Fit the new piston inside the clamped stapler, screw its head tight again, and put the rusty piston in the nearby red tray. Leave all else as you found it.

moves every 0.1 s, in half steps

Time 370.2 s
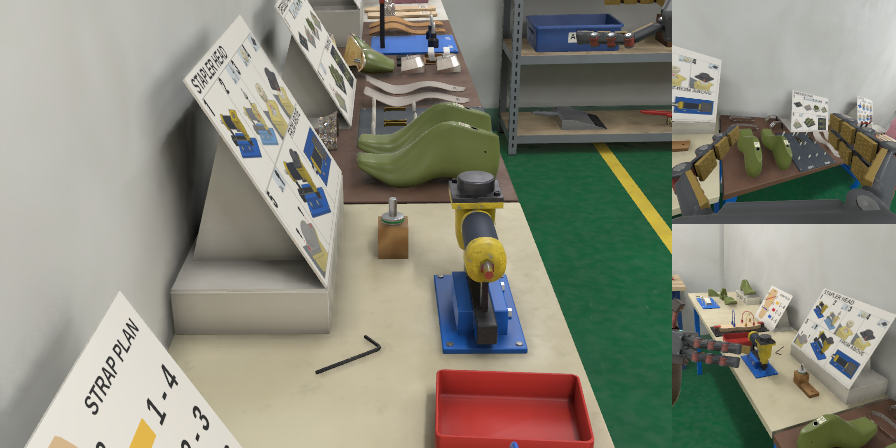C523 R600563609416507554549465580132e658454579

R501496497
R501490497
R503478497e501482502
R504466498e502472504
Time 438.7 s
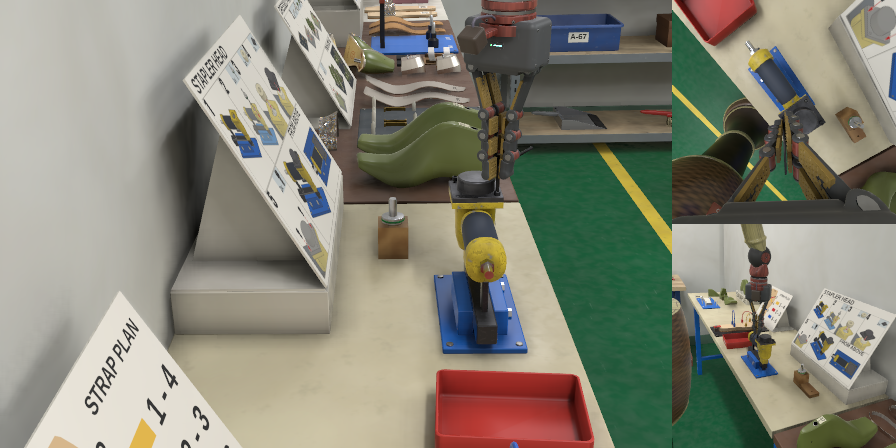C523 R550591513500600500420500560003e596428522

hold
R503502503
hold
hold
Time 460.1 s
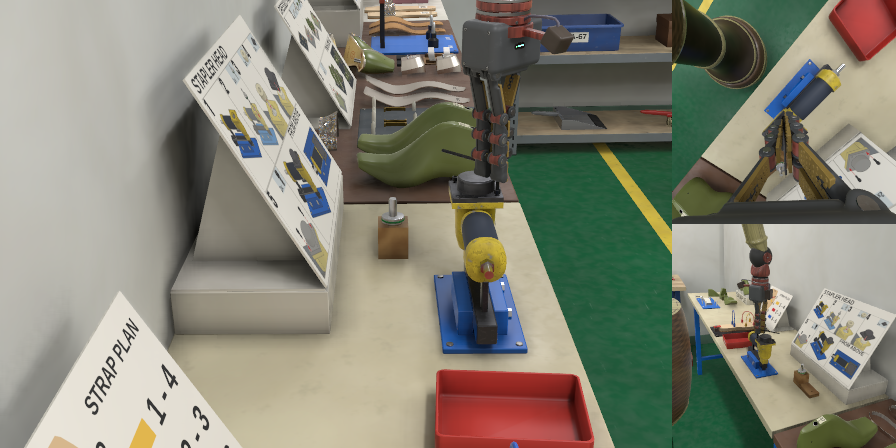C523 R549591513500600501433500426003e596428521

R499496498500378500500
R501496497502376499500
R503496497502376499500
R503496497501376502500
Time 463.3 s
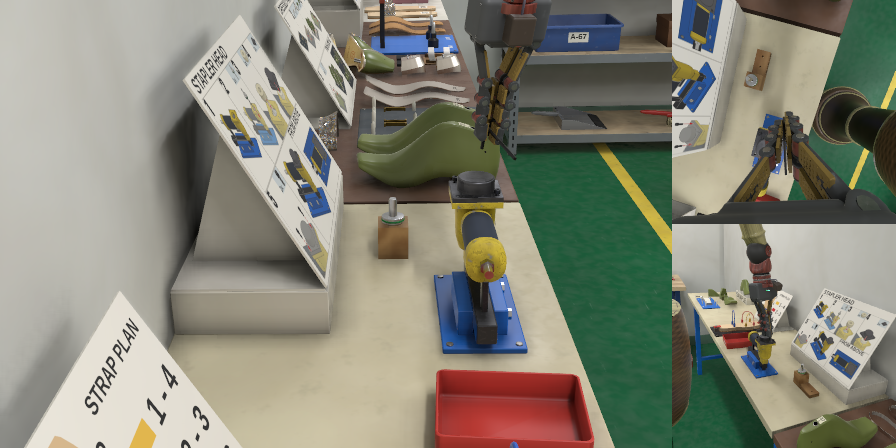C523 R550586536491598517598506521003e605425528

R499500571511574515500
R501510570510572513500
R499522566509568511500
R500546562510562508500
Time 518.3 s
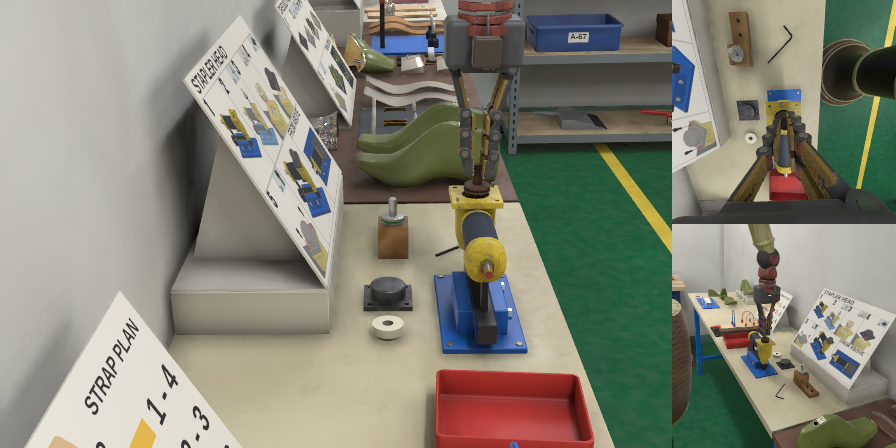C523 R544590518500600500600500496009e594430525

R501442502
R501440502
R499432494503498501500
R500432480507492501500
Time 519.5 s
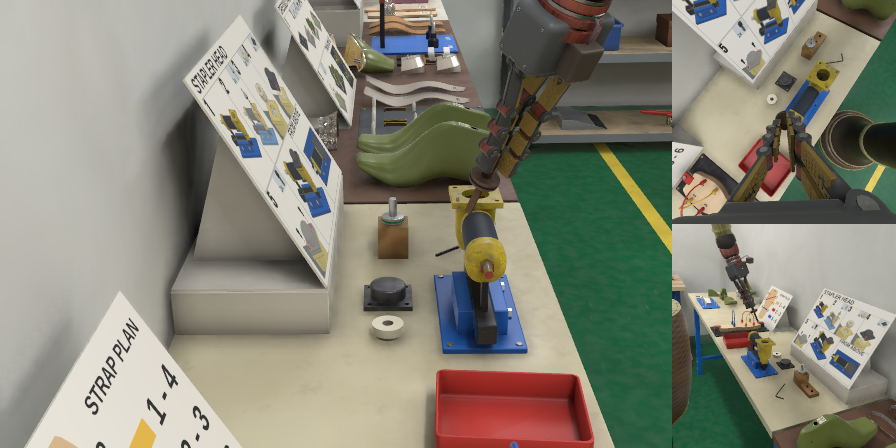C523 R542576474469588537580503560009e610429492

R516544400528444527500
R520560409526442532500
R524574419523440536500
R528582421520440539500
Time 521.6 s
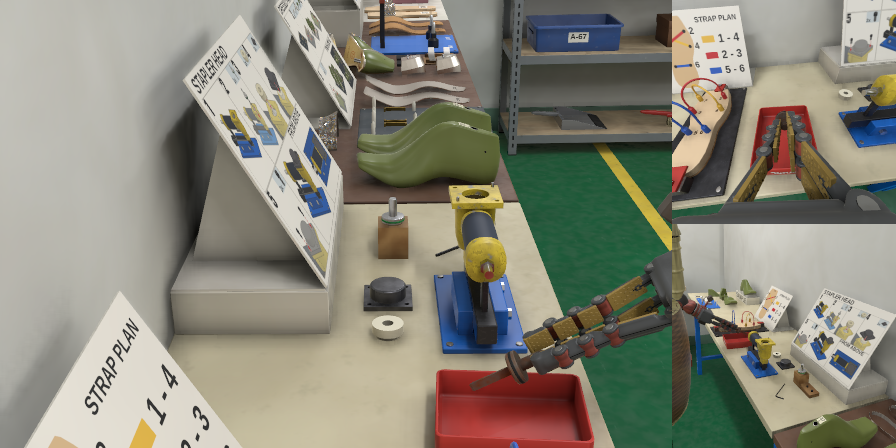C523 R549615441414550511513500599009e621479457

R478528505500496500500
R481544506500496500500
R493544503
R503528503
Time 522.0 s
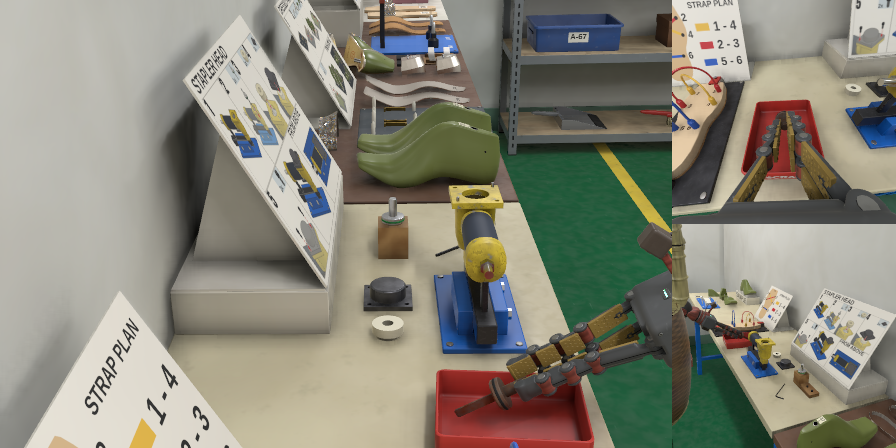C523 R546624441414550510511500599009e618486457

R504508500
hold
R502496504
hold
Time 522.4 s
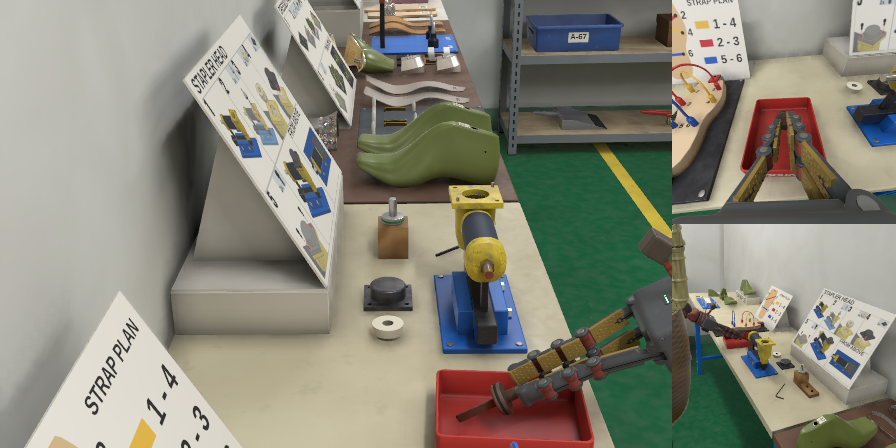C523 R546624441414550509511500599009e618488457

R501500502
R501504502
R501506502
R501506502
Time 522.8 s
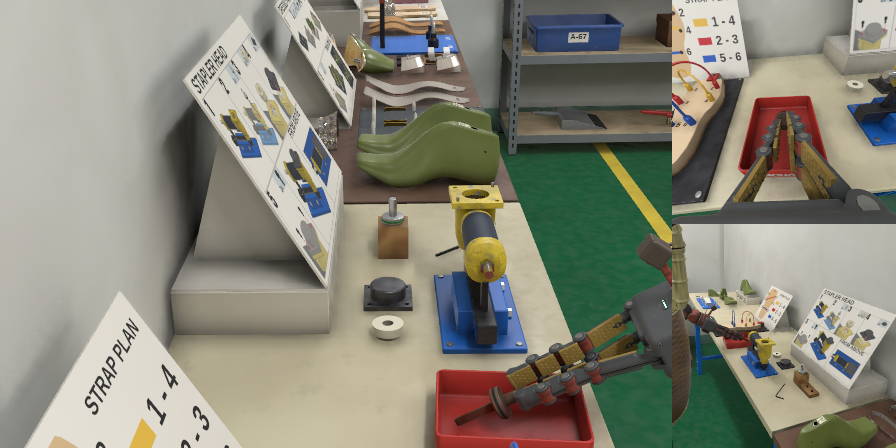C523 R546625441414550509511500599009e617489457

R503496501
hold
hold
hold
hold
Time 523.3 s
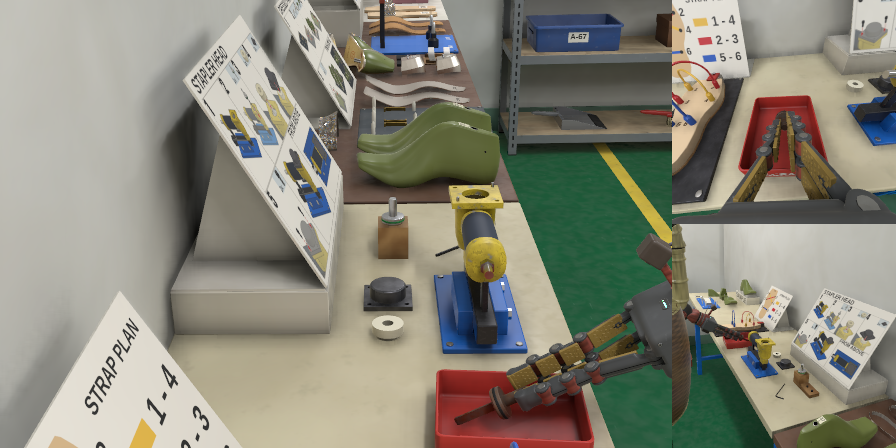C523 R546625441414550509511500599009e617489457

hold
R501496502500500500521
hold
hold
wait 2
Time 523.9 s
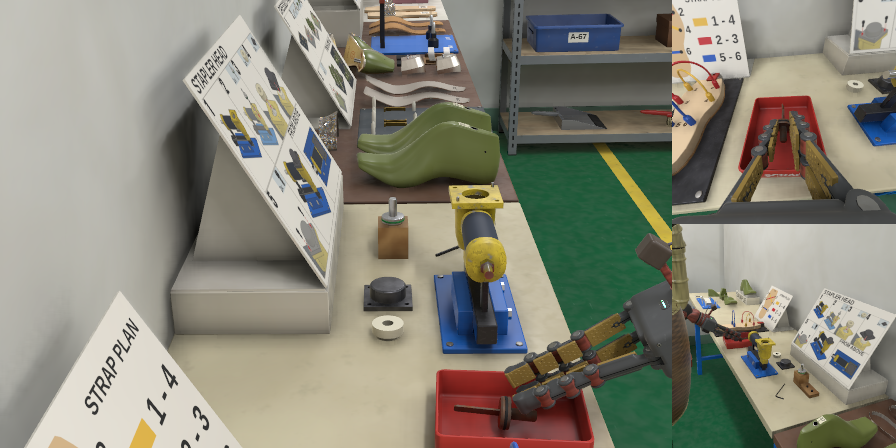C523 R546625441414550509511500599022e617489457

hold
hold
hold
R507470501
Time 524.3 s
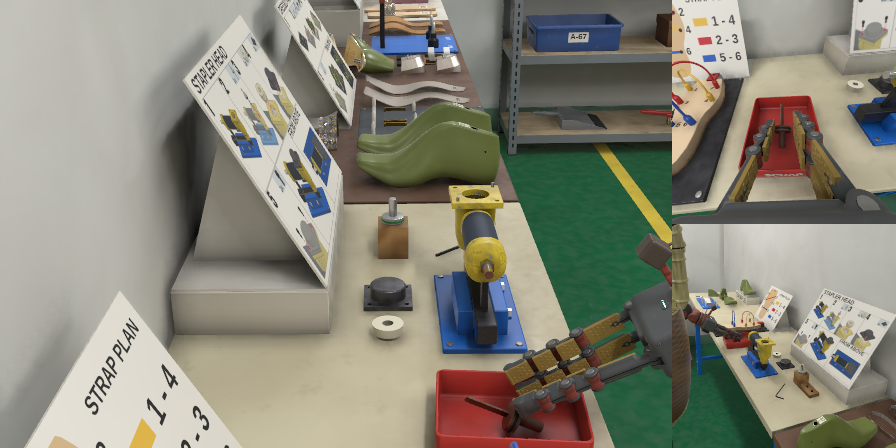C523 R546625441414550509511500599030e617489457

R512440501
R518410501
R519400509499502498510
R515398519496508495500
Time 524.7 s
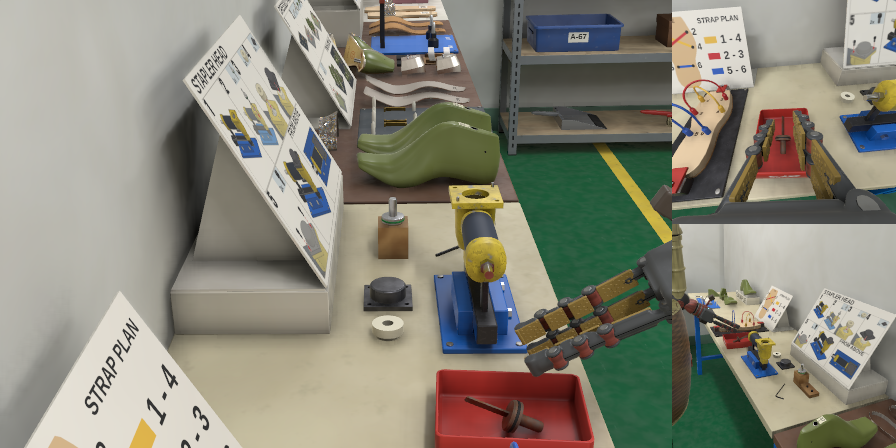C523 R549611442414551509511500599030e621475460

R507408534494516492500
R495424562491528484500
R485436588487538477500
R477446614482548471500
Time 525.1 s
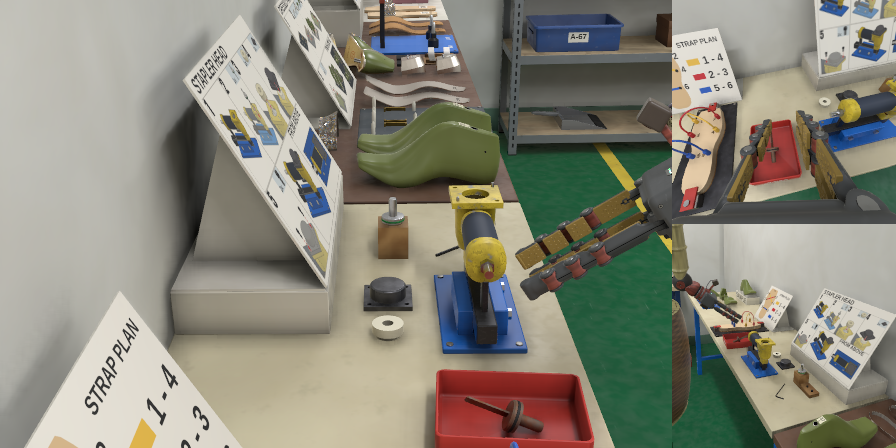C523 R548596453422560519527505596040e620456469

R472454627481554467500
R470458632477556464500
R470462632477556464500
R470464632478556466500
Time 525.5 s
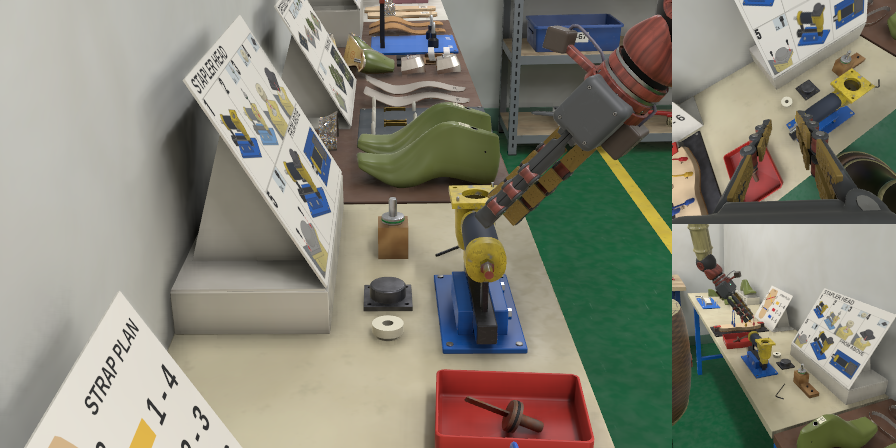C523 R542588478448579532561508579040e611439487

R470470632479556468500
R466478632477552473500
R464486633474550477500
R462496634475548483500
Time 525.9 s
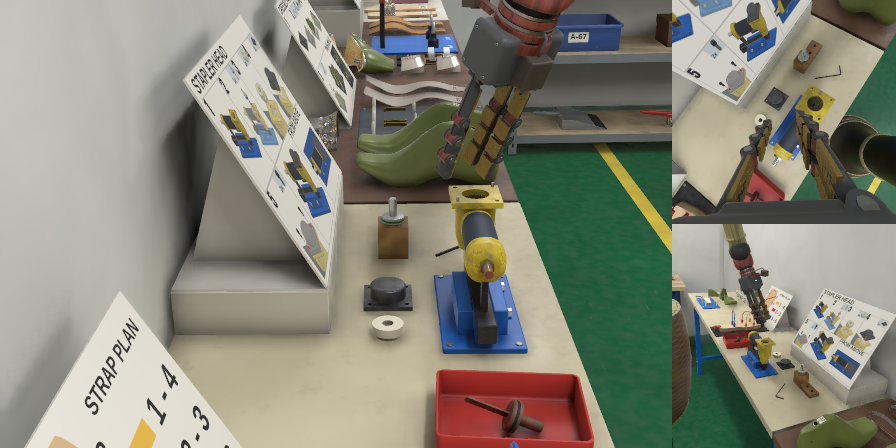C523 R536584503477592531586504551040e599429504

R459504633475544487500
R459512631474542490500
R459514631473542493500
R459516631473542495500
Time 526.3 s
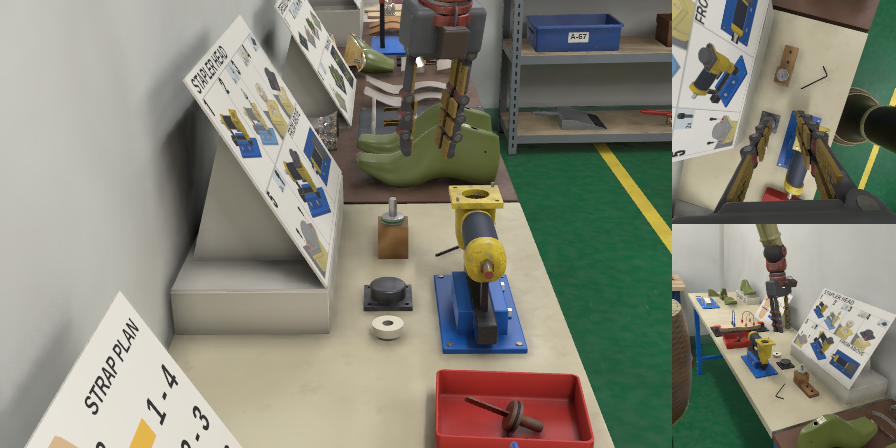C523 R527586528493598517597503523040e588429524

R462520625475540494500
R469526602480532494500
R479536574485522496500
R489546544491514500500
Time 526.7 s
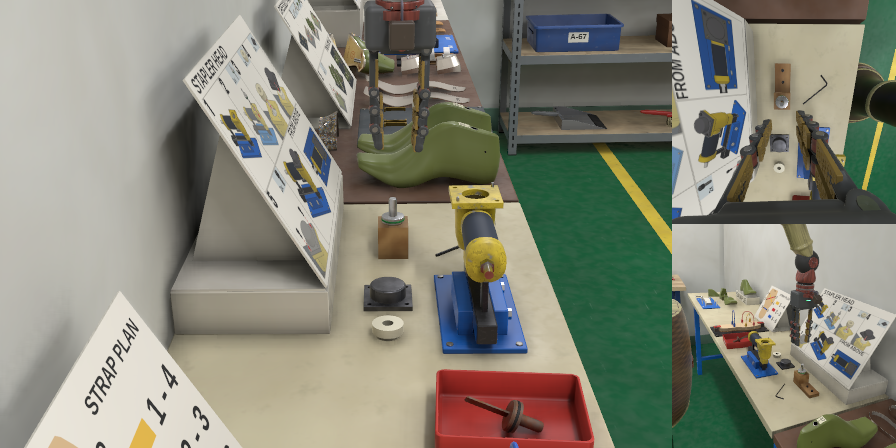C523 R520592549500600502600500500040e580436541

R496554524496508502500
R500556509
R503550501
R502530499
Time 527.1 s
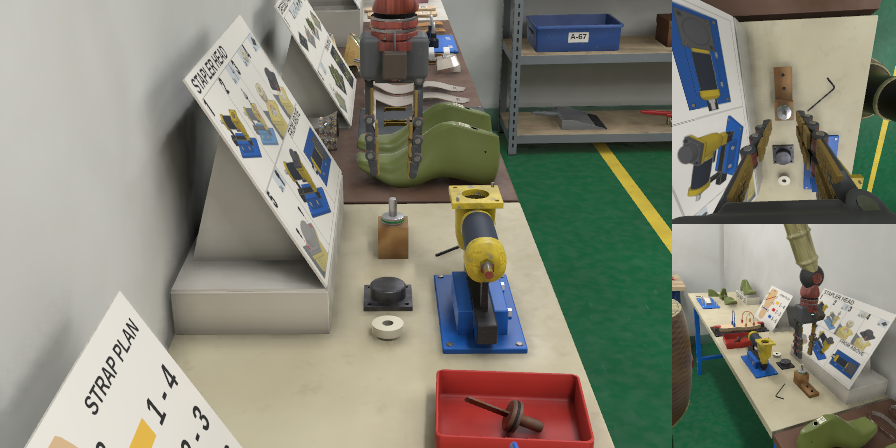C523 R519603552500600500600500496040e574444545

R502510499500500500500
hold
hold
hold
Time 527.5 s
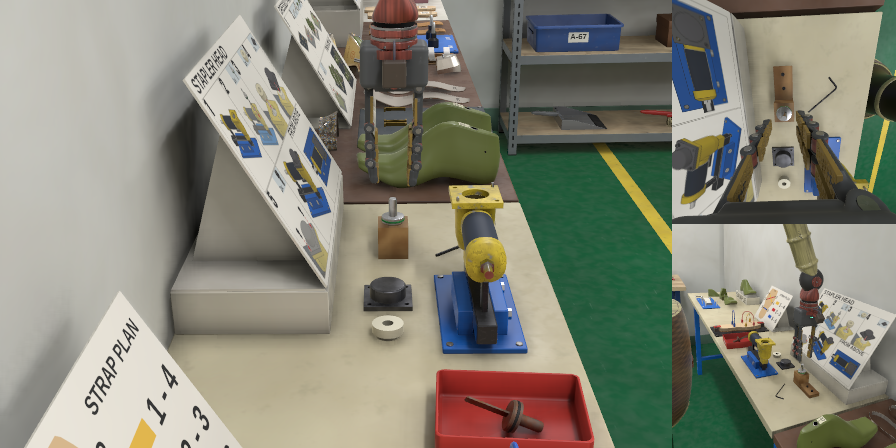C523 R519605552500600500600500496040e573446545

hold
hold
R502498499
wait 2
R503496501
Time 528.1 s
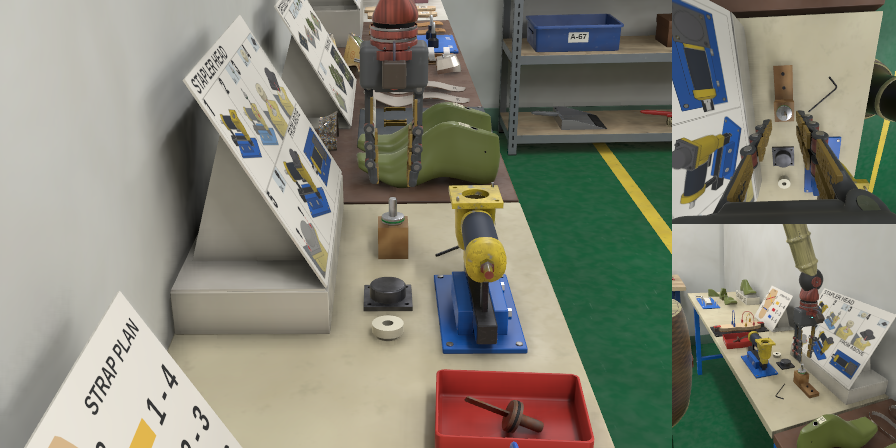C523 R519605551500600500600500496040e573446544

hold
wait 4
R503512501500502500484
R503526503
R503536503
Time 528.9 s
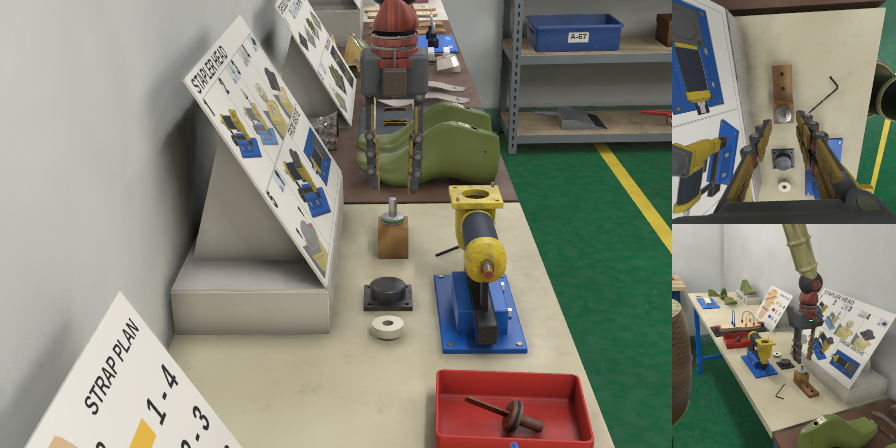C523 R519609552500600500600500495040e572448545

R502532504
R503530501
R504526500
R503516501
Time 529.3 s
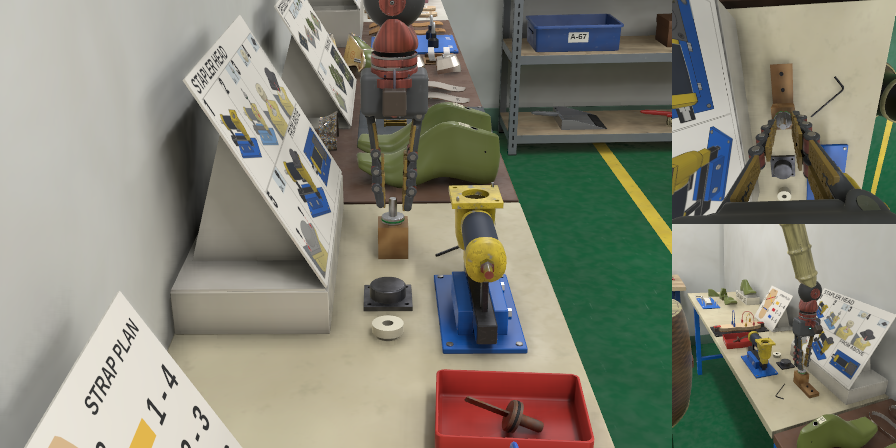C523 R520615552501600500600499495024e569453545

hold
hold
R503496501498502501476
hold
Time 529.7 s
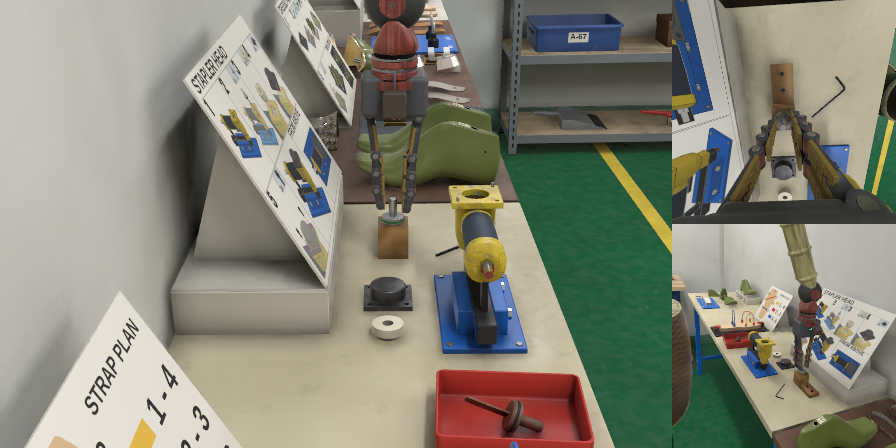C523 R519615552500600500600500494024e569453545

R503498501500500500500
hold
hold
hold
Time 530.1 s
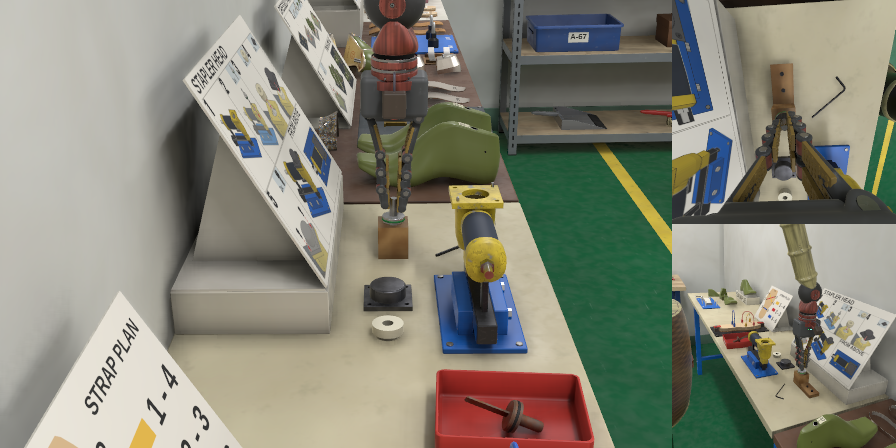C523 R519616552500600500600500495010e568454545

hold
hold
hold
hold
hold
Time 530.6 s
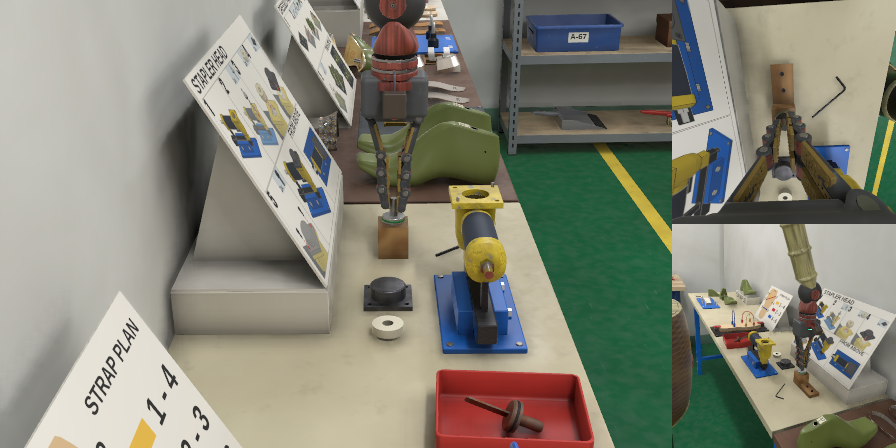C523 R519616552500600500600500495009e568454545

R503478501
R503460501
R503448501
R503448501
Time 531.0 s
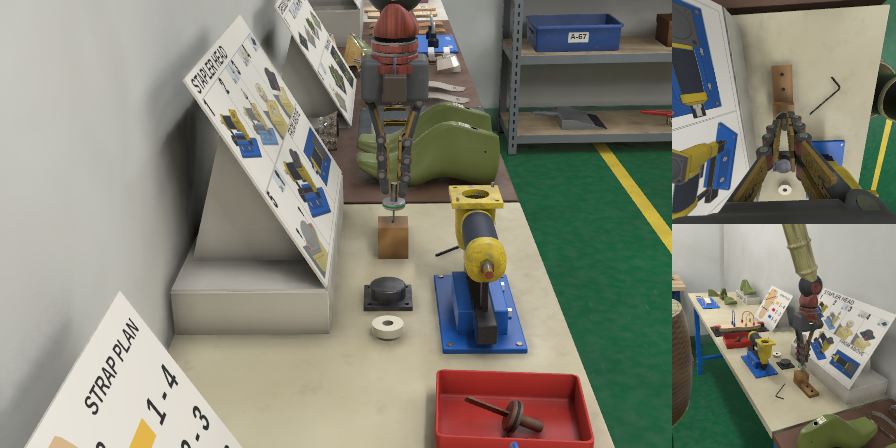C523 R520609552500600500600500495009e571449545

R502448499
R500444500
R500426500
R503404501
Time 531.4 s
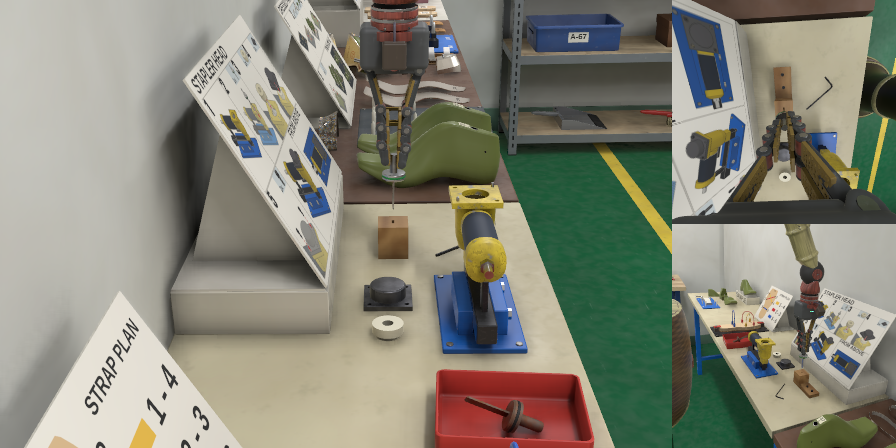C523 R519597552500600500600500495009e576441544

R505390496
R512394488
R521418475
R532446459
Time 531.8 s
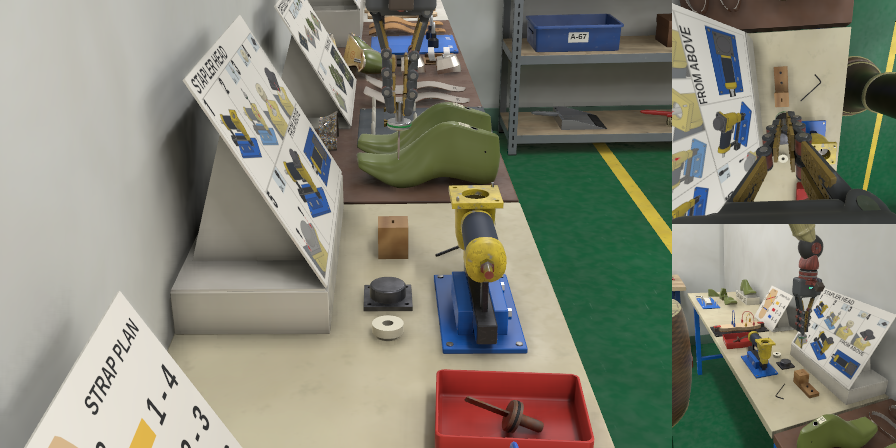C523 R522578548500600500600500495009e587428541

R541472444
R550486431
R555494427498498501500
R558496425
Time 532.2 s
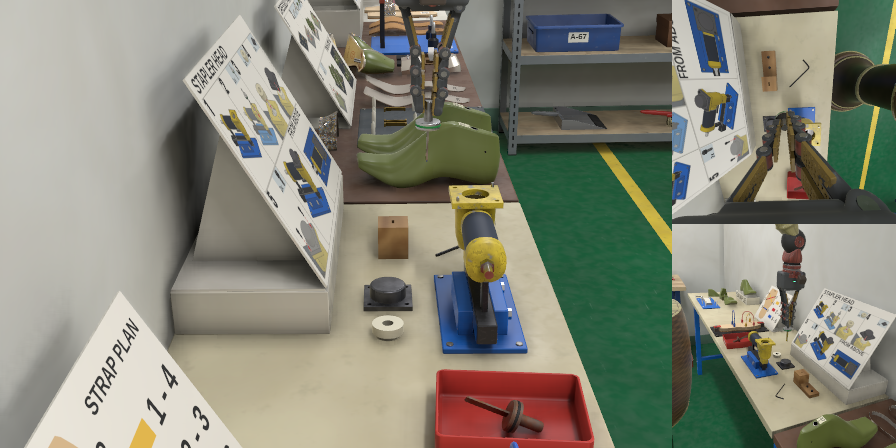C523 R532576535499600501600501495009e594423535

R558498425
R556498426
R548502436
R538508452
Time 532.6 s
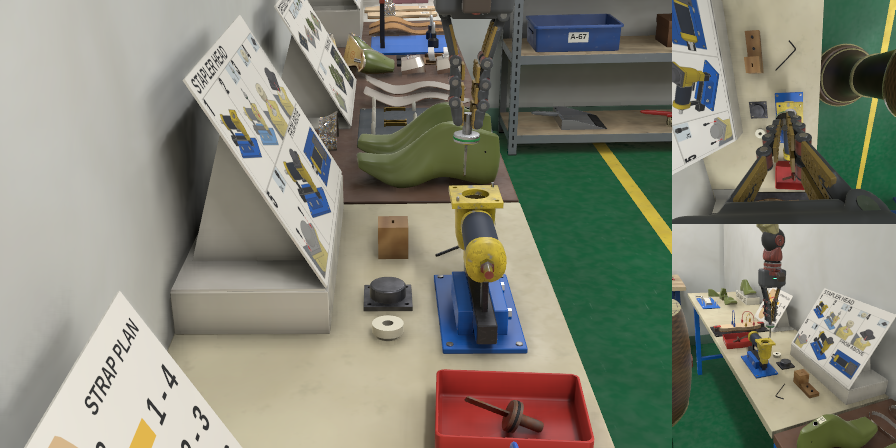C523 R542577521499600501600501495009e599419527

R522520472
R510530489
R504536500
R502534504
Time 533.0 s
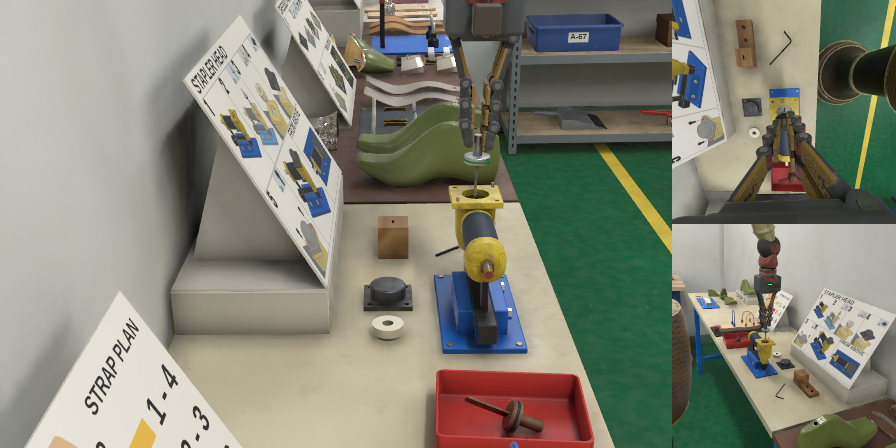C523 R544583518500600500600500495009e596422525

R502520504
hold
R504496500
hold
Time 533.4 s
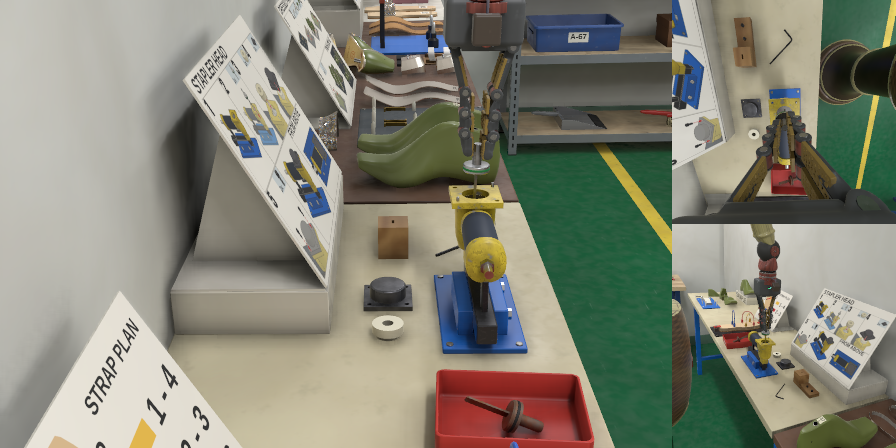C523 R544585518499600500600501495009e595424525

hold
hold
hold
hold
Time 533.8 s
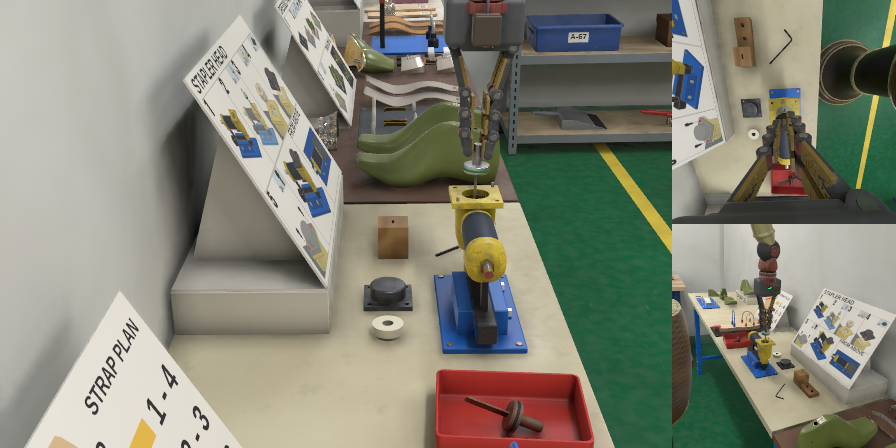C523 R544585518500600500600500495009e594424525

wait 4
R503496503
hold
hold
hold
R502500504
R502504504
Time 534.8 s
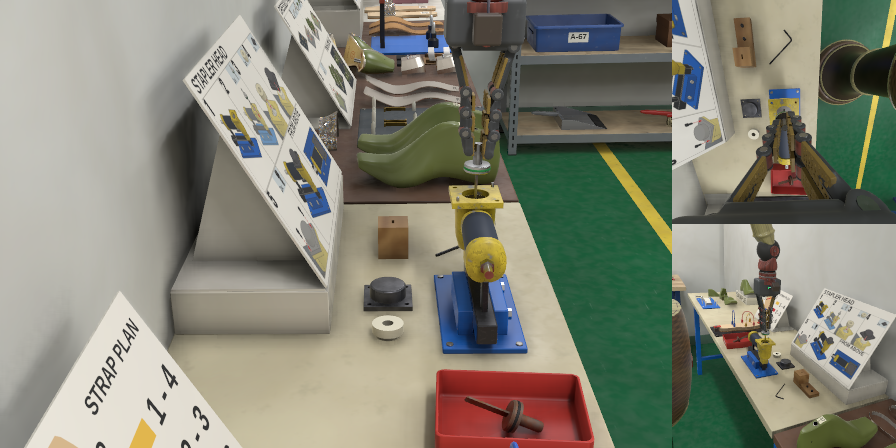C523 R544585518500600500600500495009e595424525

R502508504
R501508502
R503508501
R503508501
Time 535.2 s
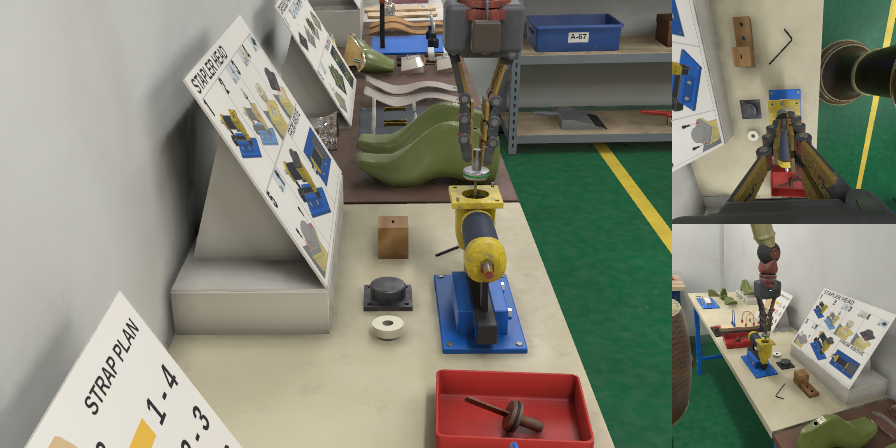C523 R544587519500600500600500495009e593426525

R503510503
R502510504
R501508502
R501508502
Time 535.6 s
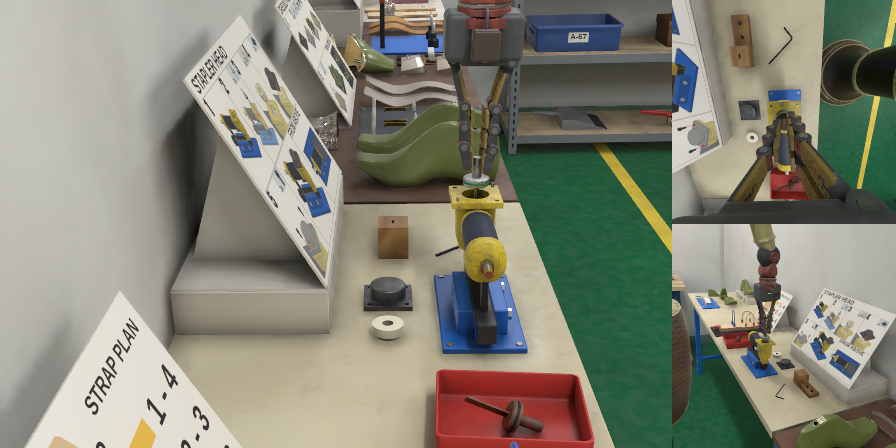C523 R544590519500600500600500495009e591427525

R503508501
R503508501
R503508501
R501508502
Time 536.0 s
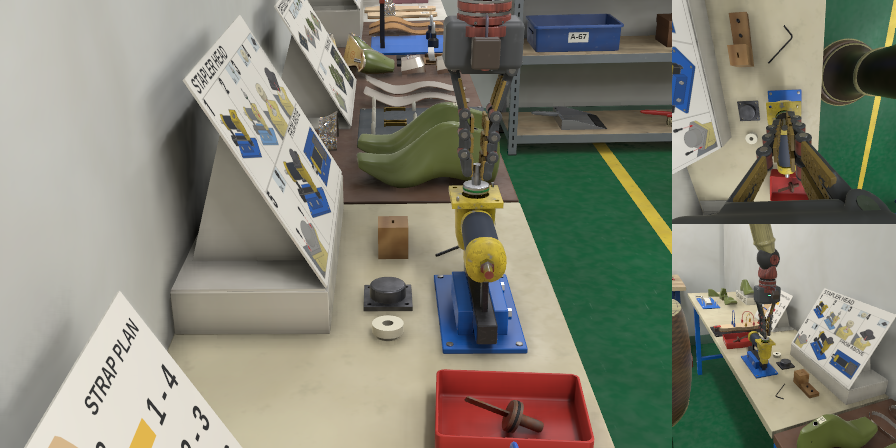C523 R544592519500600500600500495009e590429524

R502508504
R503508503
R503508501
R503510501
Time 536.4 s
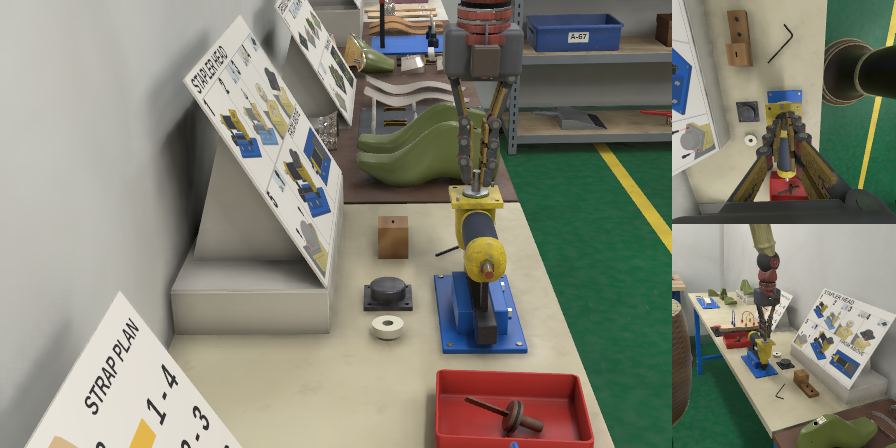C523 R544595519500600500600500495009e588430524

R503510501
R503508503
R503508503
R503508503
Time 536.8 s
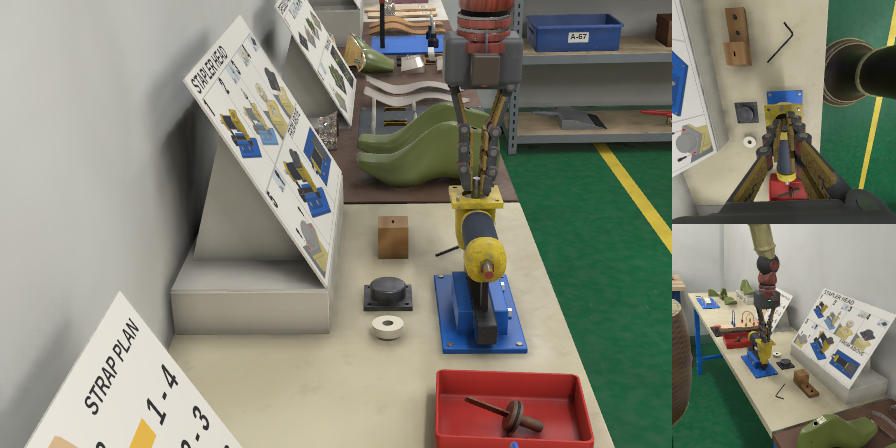C523 R544597519500600500600500495009e587432524

R503506501
hold
R503496501
hold
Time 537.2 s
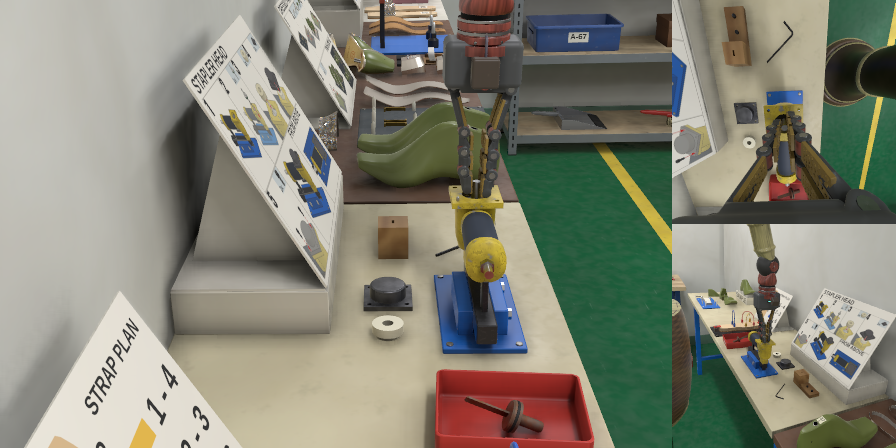C523 R544598519500600500600500495009e586433524

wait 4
R502496504500500500515
hold
hold
R503498501
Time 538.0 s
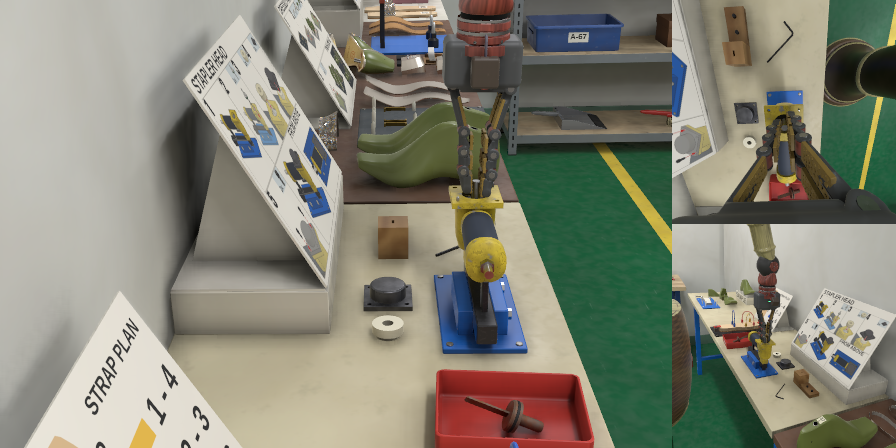C523 R544598519500600500600500495009e586433524

hold
hold
hold
hold
